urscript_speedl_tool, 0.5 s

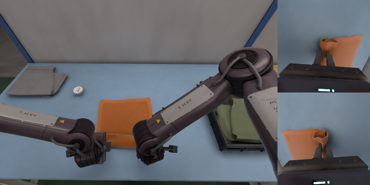R 35 626 234, -2 90 44, 5 44 -90, 12. L -157 624 234, -2 88 48, -4 -48 88, 15. Base. Head 0 49. Camera 648, 0 75 66, 100 0 0

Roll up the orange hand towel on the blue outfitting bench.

speedl(in_tool([0.001, -0.008, -0.006, -0.26, 0.00, 0.02]), a=5) # right
rq_move(232) # right
speedl(in_tool([0.000, 0.006, 0.000, 0.11, 0.01, 0.01]), a=5) # left
rq_move(224) # left
set_base([0.000, 0.000, 0.000])
set_head([0.00, 0.00])
